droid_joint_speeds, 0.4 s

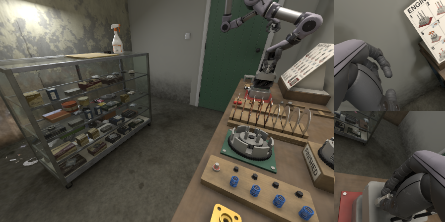R joints 39 11 31 21 -106 -160, 439 -360 1011, 0 0 -100, -87 50 0, 3, tips 15 36 124, 21 55 125, 5 54 125, -11 40 66, -27 38 59. L joints -6 15 126 11 -83 9, 430 316 1197, 0 0 -100, -100 0 0, 10, tips 16 -29 108, 22 -64 110, 5 -44 74, -11 -40 66, -27 -38 59. Torso joints 772. Base. Camera 360 -1369 1143, -45 76 -46, 86 51 1

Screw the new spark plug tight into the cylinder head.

[-0.04, 0.04, 0.05, 0.16, 0.01, 0.23, 1.00, 0.005, 0.022, -0.012, -0.003, -0.014, -0.004, 0.000, -0.011, -0.007, 0.000, 0.000, -0.009, 0.000, 0.000, -0.003, 0.00, 0.01, 0.00, 0.00, 0.00, 0.00, 0.90, 0.000, 0.000, 0.000, 0.000, 0.000, 0.000, 0.000, 0.000, 0.000, 0.000, 0.000, 0.000, 0.000, 0.000, 0.000, 0.000, 0.000, 0.000, 0.000]
